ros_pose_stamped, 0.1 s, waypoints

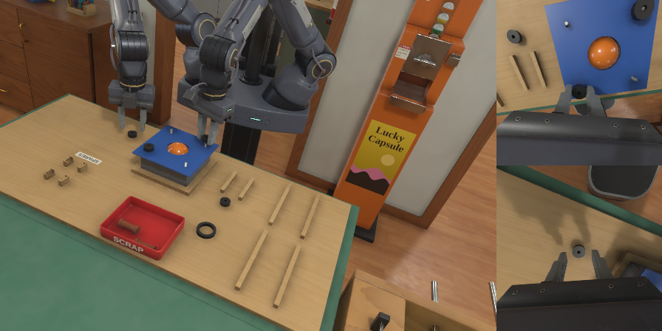R 438 -258 51, 0 0 -100, -24 97 0, 43. L 481 -40 104, 0 0 -100, -45 -89 0, 25. Base. Camera 1283 116 634, -81 -3 -59, -17 97 18
right_pose: {position: {x: 0.4377, y: -0.2580, z: 0.0514}, orientation: {x: 0.121, y: -0.993, z: -0.002, w: 0.000}}
right_gripper: {position: 0.0427}
left_pose: {position: {x: 0.4814, y: -0.0396, z: 0.1044}, orientation: {x: 0.973, y: -0.229, z: -0.002, w: 0.001}}
left_gripper: {position: 0.0246}
base: {forward: 0.0000, left: 0.0000, turn_left: 0.000}

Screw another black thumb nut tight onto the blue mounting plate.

right_pose: {position: {x: 0.4378, y: -0.2579, z: 0.0523}, orientation: {x: 0.118, y: -0.993, z: -0.002, w: -0.001}}
left_pose: {position: {x: 0.4814, y: -0.0389, z: 0.0951}, orientation: {x: 0.973, y: -0.230, z: -0.001, w: 0.001}}
left_gripper: {position: 0.0014}
base: {forward: 0.0003, left: 0.0006, turn_left: 0.000}
